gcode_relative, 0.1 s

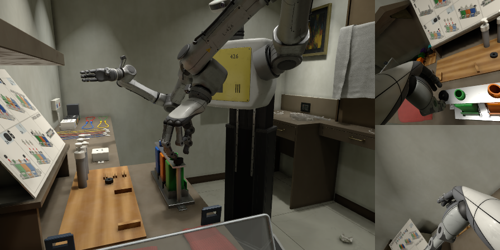R 411 -559 376, 76 65 -4, 65 -76 -9, 104, tips 9 -10 133, 25 112 135, 7 113 135, -11 113 131. L 560 128 158, -1 -1 -100, -100 10 1, 32, tips 15 -27 134, 25 -75 136, 7 -75 135, -11 -43 71. Base. Camera 1032 573 361, -74 -65 -20, -66 75 -1

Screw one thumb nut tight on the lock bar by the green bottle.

T1 G91 G1 X0.0 Y-0.5 Z-0.2
T2 G91 G1 X0.0 Y0.0 Z0.0 A0.1 B0.0 C11.7 S31.9
